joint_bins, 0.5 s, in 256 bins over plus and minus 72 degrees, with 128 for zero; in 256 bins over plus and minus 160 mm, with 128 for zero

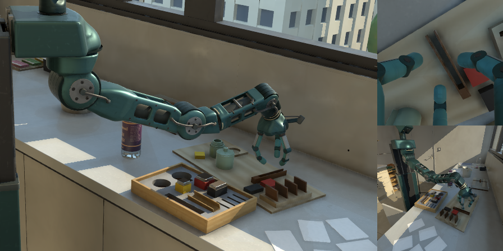R joints -9 62 45 22 -68 138, 735 131 942, 16 -5 -99, -67 -73 -7, 51, tips 0 -34 152, 29 17 152, -29 17 153. Torso joints 614. Base. Camera -145 -1353 1663, 34 87 -35, 94 -34 7

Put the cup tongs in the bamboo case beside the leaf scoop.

128 125 119 130 139 123 73 128 132 128 125 126 128 130 127 127 128 128 128 128
